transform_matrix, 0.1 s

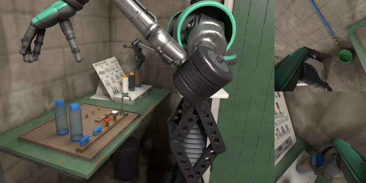R 298 -781 214, 0 0 -100, -19 -98 0, 40, tips 13 20 124, 24 74 125, 6 76 126, -10 40 61, -21 40 55. L 419 426 462, 0 0 -100, -100 0 0, 96, tips 15 12 123, 21 -106 124, 4 -106 125, -13 -107 122, -28 -104 102. Base. Camera 173 944 542, 7 -95 -30, -100 -8 1
right matrix: 0.982 -0.191 0.000 0.298 -0.191 -0.982 -0.002 -0.781 0.000 0.002 -1.000 0.214; gripper: 0.040; thumb: 0.013 0.020 0.124; index: 0.024 0.074 0.125; middle: 0.006 0.076 0.126; ring: -0.010 0.040 0.061; little: -0.021 0.040 0.055
left matrix: 0.000 -1.000 -0.001 0.419 -1.000 0.000 -0.001 0.426 0.001 0.001 -1.000 0.462; gripper: 0.096; thumb: 0.015 0.012 0.123; index: 0.021 -0.106 0.124; middle: 0.004 -0.106 0.125; ring: -0.013 -0.107 0.122; little: -0.028 -0.104 0.102
base: 0.000 0.000 0.000

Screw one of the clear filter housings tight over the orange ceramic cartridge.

right matrix: 0.956 0.292 0.000 0.296 0.292 -0.956 -0.002 -0.782 0.000 0.002 -1.000 0.214; gripper: 0.038; thumb: 0.015 0.024 0.124; index: 0.023 0.070 0.125; middle: 0.006 0.072 0.126; ring: -0.010 0.040 0.066; little: -0.021 0.039 0.060
left matrix: 0.000 -1.000 0.000 0.418 -1.000 0.000 0.000 0.426 0.000 0.000 -1.000 0.462
